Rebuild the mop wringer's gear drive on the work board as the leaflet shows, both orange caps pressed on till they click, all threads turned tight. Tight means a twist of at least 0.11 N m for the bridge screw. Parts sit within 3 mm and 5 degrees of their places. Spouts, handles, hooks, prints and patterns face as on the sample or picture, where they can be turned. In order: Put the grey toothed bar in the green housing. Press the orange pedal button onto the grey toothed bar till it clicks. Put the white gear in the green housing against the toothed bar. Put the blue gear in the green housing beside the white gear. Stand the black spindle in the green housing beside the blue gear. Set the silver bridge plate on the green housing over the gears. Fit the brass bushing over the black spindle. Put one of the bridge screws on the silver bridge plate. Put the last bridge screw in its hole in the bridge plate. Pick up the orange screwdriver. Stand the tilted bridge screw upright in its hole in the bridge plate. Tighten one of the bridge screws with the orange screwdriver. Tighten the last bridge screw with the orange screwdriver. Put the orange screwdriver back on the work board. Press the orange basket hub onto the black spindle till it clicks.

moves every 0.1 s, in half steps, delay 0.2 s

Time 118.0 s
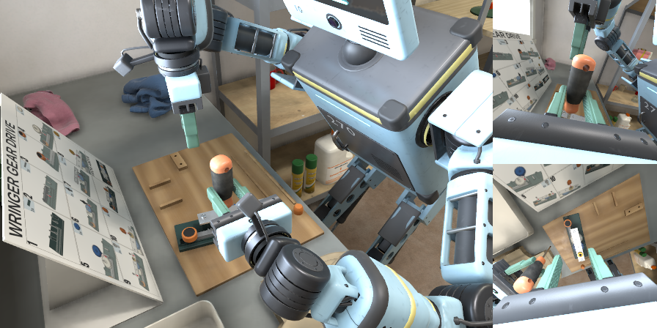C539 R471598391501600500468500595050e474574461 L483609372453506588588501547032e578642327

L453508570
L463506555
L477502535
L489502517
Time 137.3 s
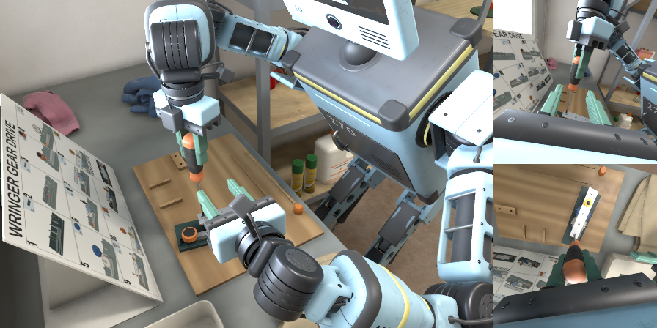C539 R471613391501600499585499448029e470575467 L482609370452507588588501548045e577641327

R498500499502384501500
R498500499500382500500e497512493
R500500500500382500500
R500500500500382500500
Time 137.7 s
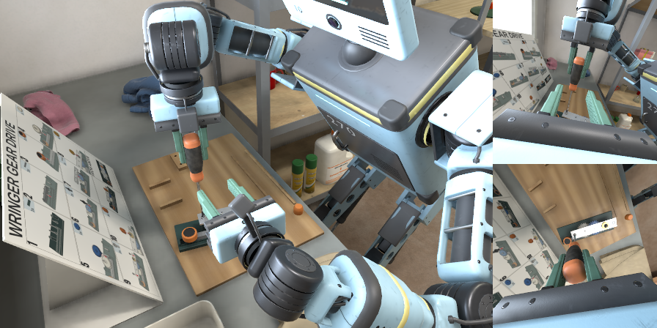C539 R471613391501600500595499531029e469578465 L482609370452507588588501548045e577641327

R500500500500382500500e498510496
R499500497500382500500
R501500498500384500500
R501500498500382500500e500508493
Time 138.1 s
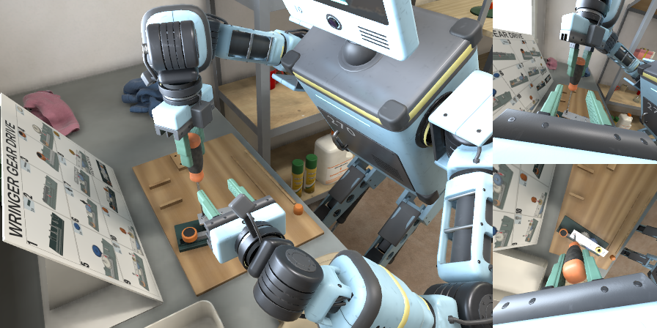C539 R471613391501600500547499588029e468581464 L482609370452507588588501548045e577641327

R500500500500390500500
R500506500500430500500e500498500
R500514500500482500500
R500510500500546500500e501486510
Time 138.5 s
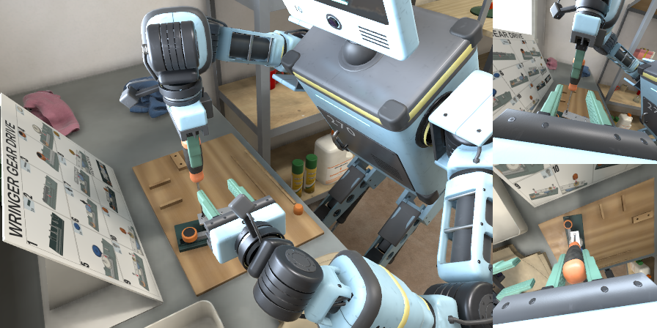C539 R471613391501600501455500589029e468583463 L482609370452507588588501548045e577641327

R500508500500594500500e503482509
R499506502500616500500e502486508
R500506500501620498500
R500506500501622498500e503488507
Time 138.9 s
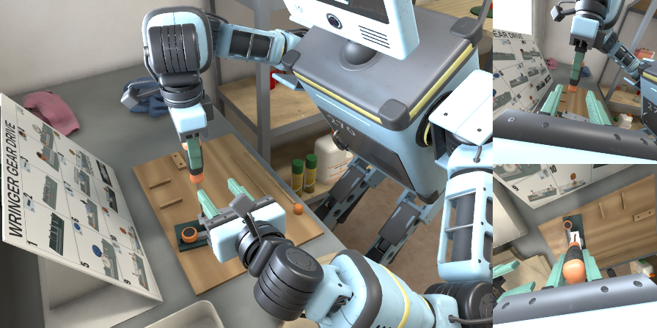C539 R471614391501600500477500597029e469580465 L482609370452507588588501548045e577641327

R500506500500622500500
R502506501500622500500e503484509
R500506500500622500500
R500506500501616498500
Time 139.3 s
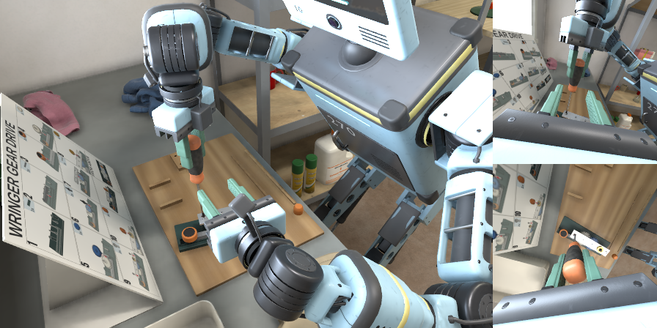C539 R471614391501600500560500580029e469578466 L482609370452507588588501548045e577641327

R500506500501610498500
R500506500500612500500
R502506501500616500500e505486503
R500506500500620500500
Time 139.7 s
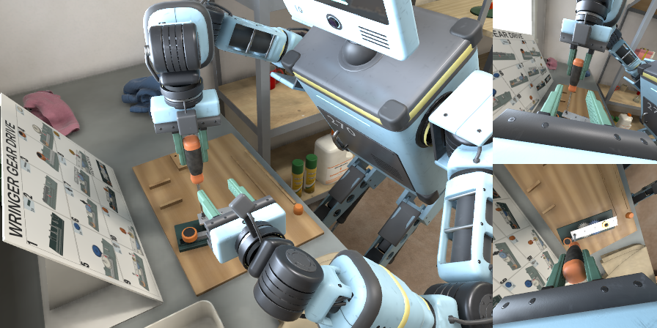C539 R471614391501600499600499508029e470575467 L482609370452507588588501548045e577641327

R501506498501622498500e512480503
R501506498501622498500
R501506498500620500500
R500506500500622500500e512480503
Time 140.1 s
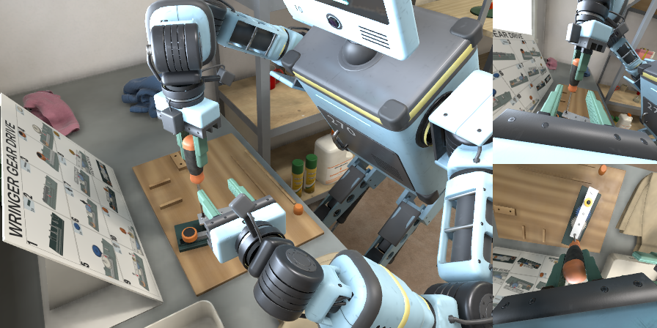C539 R471614391500600499571499429029e472571467 L482609370452507588588501548045e577641327

R500506500498622499500
R501506498500622500500e516480501
R499506497500622500500
R499506497500622500500e519480496
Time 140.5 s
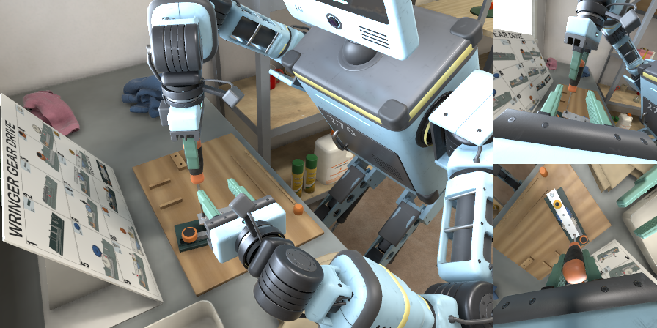C539 R471614391500600500502500400029e474567468 L482609370452507588588501548045e577641327

R498506499500620500500
R498506499500586500500
R498504499500540500500
hold
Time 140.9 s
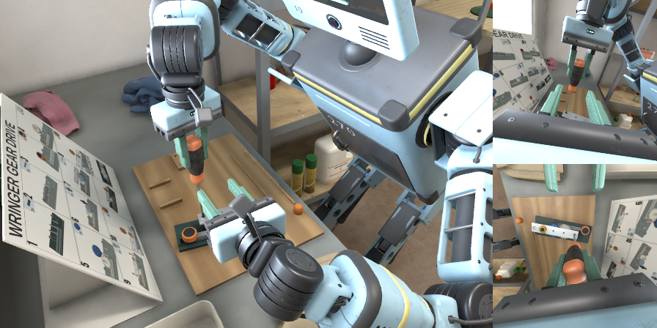C539 R471614391500600501417500444029e478563467 L482609370452507588588501548045e577641327

hold
R500496500500490500500
R500490500500474500500e491510499
R500492500500440500500e477528499
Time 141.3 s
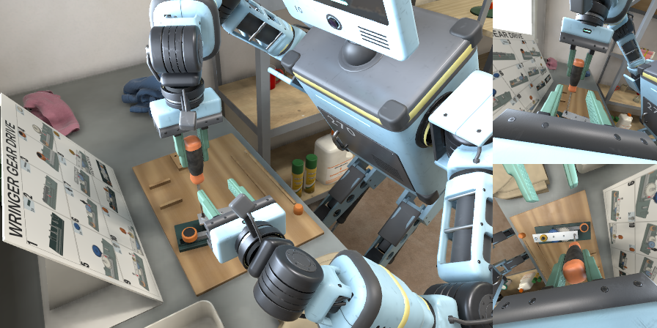C539 R471614391500600501409500459029e479563467 L482609370452507588588501548045e577641327

R502498501500406500500e472534498
R502502501500388500500
R500500500500384500500
R500500500500382500500e487520498
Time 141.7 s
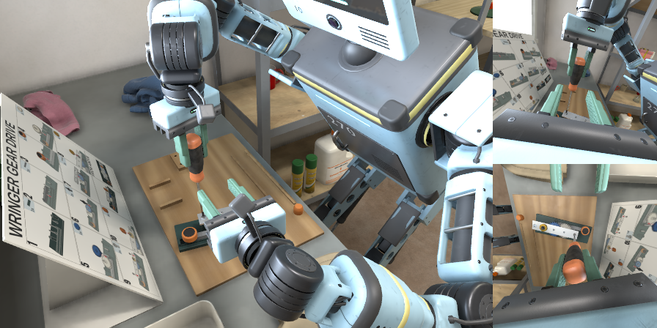C539 R471613391500600500434500425029e475567467 L482609370452507588588501548045e577641327

R499500502502382501500
R501500503502382501500e491516499
R502500501500384500500
R500500500500388500500e496508499
